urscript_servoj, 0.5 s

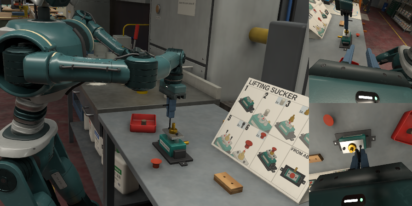R joints 90 3 -91 78 -90 88 -135, 454 62 142, -1 1 -100, -50 86 1, 4. L joints 39 106 -66 128 -7 44 -110, 309 244 200, 25 -90 -35, -96 -27 0, 36. Torso joints 433. Base. Camera 417 -1061 547, -2 95 -31, 100 4 5
servoj([1.5631, 0.0526, -1.5881, 1.3690, -1.5669, 1.5423, -2.3538]) # right
rq_move(245) # right
servoj([0.6720, 1.8559, -1.1529, 2.2406, -0.1194, 0.7687, -1.9276]) # left
rq_move(172) # left
set_torso([0.433])
set_base([0.000, 0.000, 0.0000])

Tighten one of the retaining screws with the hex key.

servoj([1.5569, 0.0540, -1.5937, 1.3736, -1.5772, 1.5331, -1.9373]) # right
rq_move(255) # right
servoj([0.6717, 1.8550, -1.1521, 2.2396, -0.1199, 0.7690, -1.9265]) # left
